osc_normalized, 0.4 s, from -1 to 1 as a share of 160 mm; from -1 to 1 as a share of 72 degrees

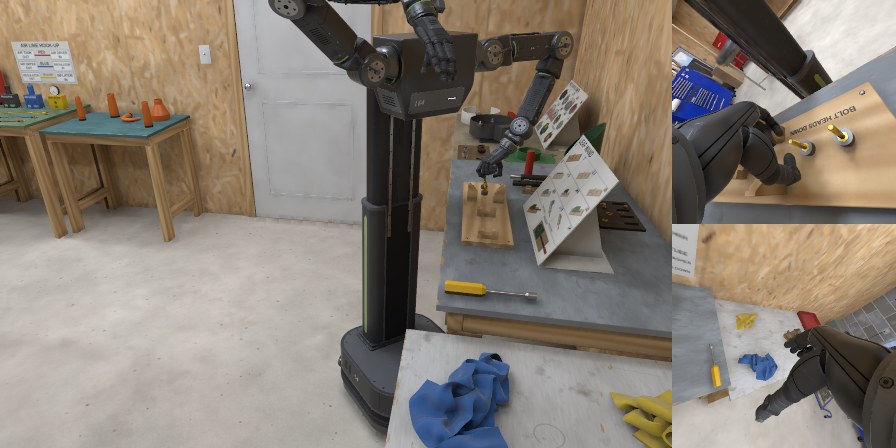R 423 -231 1418, 0 0 -100, 100 0 0, 81, tips 13 -10 103, 18 89 104, 3 90 105, -11 90 102, -24 88 86. L 71 292 959, 8 -4 -100, 30 95 -2, 17, tips 14 -19 90, 14 -60 92, 5 -37 62, -8 -34 55, -18 -33 50. Base. Camera 1329 -921 1595, -81 39 -43, 44 90 -3

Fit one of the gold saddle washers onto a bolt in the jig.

[0.000, 0.000, 0.000, 0.000, 0.000, 0.000, -1.00, 0.000, 0.000, 0.000, 0.000, 0.000, 0.000, 0.000, 0.000, 0.000, 0.000, 0.000, 0.000, 0.000, 0.000, 0.000, 0.200, 0.567, 0.208, 0.096, 0.153, 0.029, 0.55, 0.000, 0.000, 0.000, 0.000, 0.000, 0.000, 0.000, 0.000, 0.000, 0.000, 0.000, 0.000, 0.000, 0.000, 0.000, 0.000, 0.000, 0.000]
